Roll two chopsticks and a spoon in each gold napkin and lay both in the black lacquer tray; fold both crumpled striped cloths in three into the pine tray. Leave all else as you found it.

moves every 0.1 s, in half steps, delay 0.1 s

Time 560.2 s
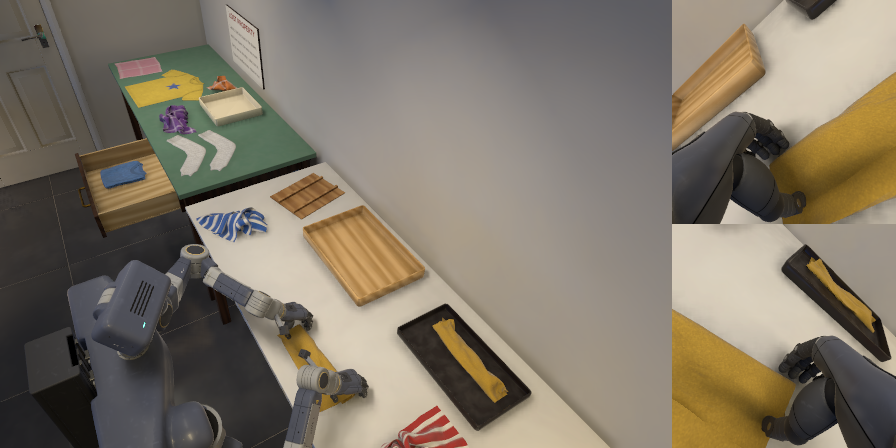C541 R508835438501600501585499553057t515511625i521582626m504582625r487583622l472585609e473818353 L469835494501600501416501446055t515489624i521418626m504418625r487417622l473415609e383785527

hold
hold
Rt500506500i500496500m500495500r500495500l500494500 Lt500494500i500505500m500505500r500505500l500505500
hold
Ri500495500m500495500r500495500l500494500 Li500505500m500505500r500505500l500505500
Rt501505500i500494500m500495500r500495500l500494500 Lt500496500i500506500m500505500r500505500l500505500
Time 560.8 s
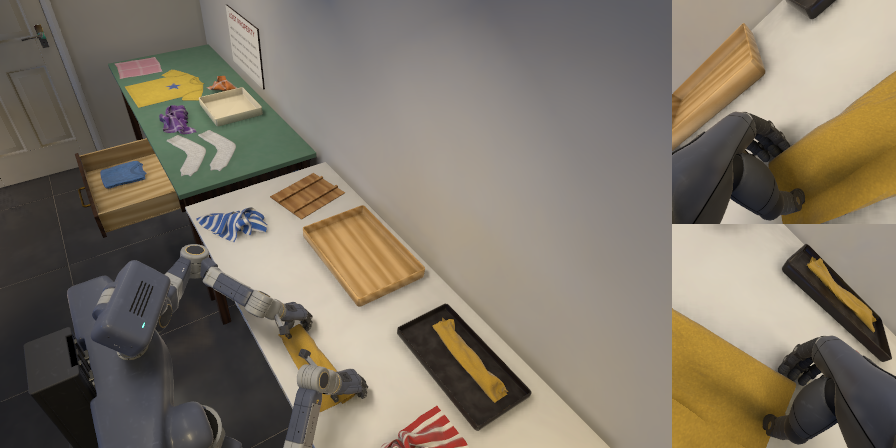C541 R508835438501600501584499553050t514513625i521579626m504578625r487579622l472579609e474817353 L469835494501600501416501446047t515485624i521422626m504422625r487422622l473419609e383785527

Ri500494500m500495500r500495500l500494500 Lt500496500i500506500m500505500r500505500l500505500
Rt501505500i500493500m500495500r500495500l500494500 Lt500496500i500506500m500505500r500505500l500505500
Ri500493500m500495500r500495500l500495500 Lt500496500i500507500m500505500r500505500l500505500
Rt500505500i500493500m500495500r500495500l500495500 Lt500496500i500507500m500505500r500505500l500505500
Rt500505500i500493500m500495500r500495500l500495500 Lt500496500i500507500m500505500r500505500l500505500
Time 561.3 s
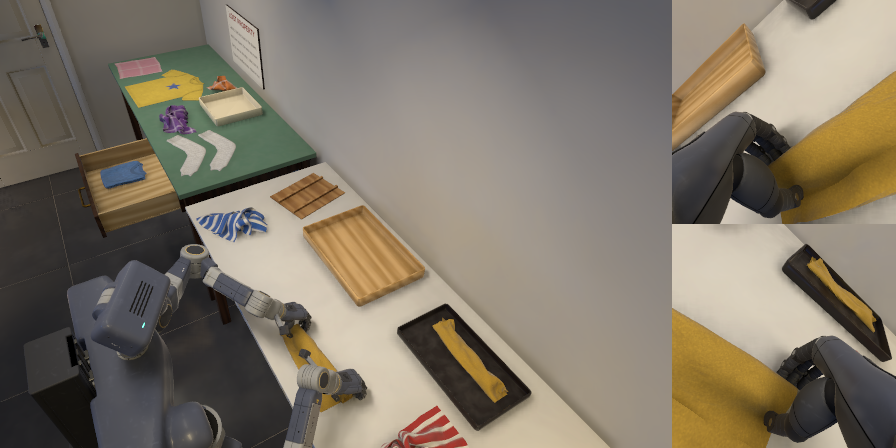C541 R508835438501600501584499554038t515517625i521569626m504571625r487571622l472570609e474817353 L469835494501600501416501446035t515481624i521431626m504430626r487429622l473427609e383785527

Rt500506500i500493500m500495500r500495500l500495500 Lt500495500i500507499m500505500r500505500l500505500
Rt500506500i500493500m500495500r500495500l500495500 Lt500495500i500507499m500505500r500505500l500505500
Rt500507500i500493499m500495500r500495500l500495500 Lt500495500i500507500m500506500r500505500l500505500
Rt500507500i500492499m500495500r500495500l500495500 Lt500494500m500506500r500505500l500505500
Rt500507500i500493500m500495500r500495500l501495500 L500502500t500494500i500505500m500506500r500505500l500505500
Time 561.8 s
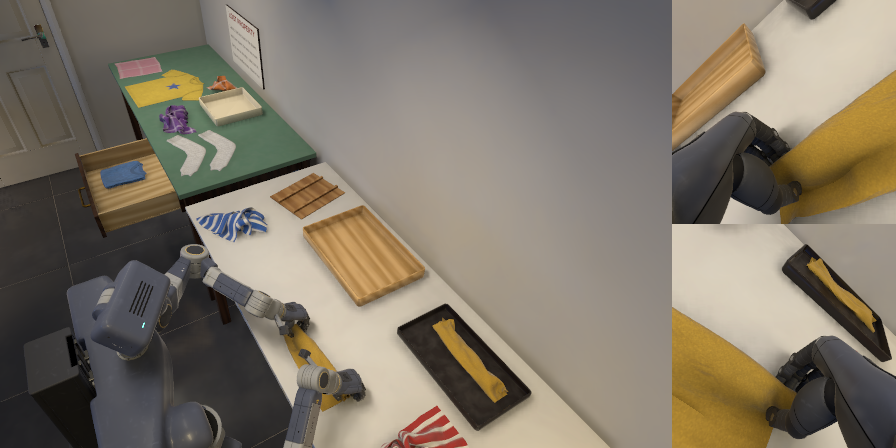C541 R508835438501600501584499554023t514523625i521558626m504563625r487563622l472562609e474817353 L469835494501600501416501446021t515476625i521441626m504438626r487437622l472435609e383785527

Rt501508500i500495500m500495500r500495500l501495500 Lt500494500i500507500m500506500r500505500l500505500
Rt501508500i500494500m500495500r500495500l500495500 Lt500493500i500507500m500506500r500505500l500505500
Rt501508500i500493499m500494500r500495500l500495500 Lt500493500i500508499m500506500r500505500l500505500
Rt500508500m500494500r500495500l500495500 Lt500492500i500507498m500506500r500505500l500505500
Rt500509499m500494500r500495500l500495500 Lt500491499m500506499r500506500l500505500
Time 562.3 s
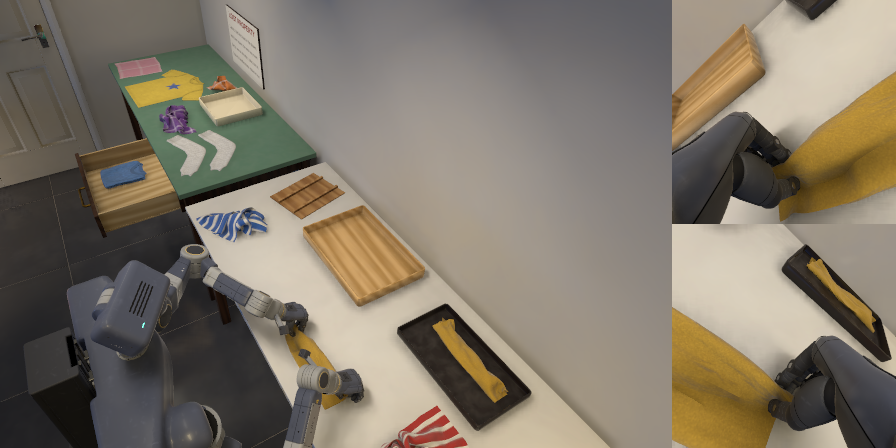C541 R508834438501600501584499554007t515531625i522550626m504554626r487555622l472554609e474817353 L469834494501600501416501446008t515471625i521449626m504447626r487445622l472443609e383785527

Rt500510499m500494500r500495500l500495500 Lt501493498m500502499r500507500l500507500
Rt500507498i499498499m500499499r500494500 Lt501488497i499506498m500503498
Rt501512497i499495498m500498498 Lt501484496i499508497m500504498
Rt501517495i499493497m501496498 Li499508497
Lt501485496
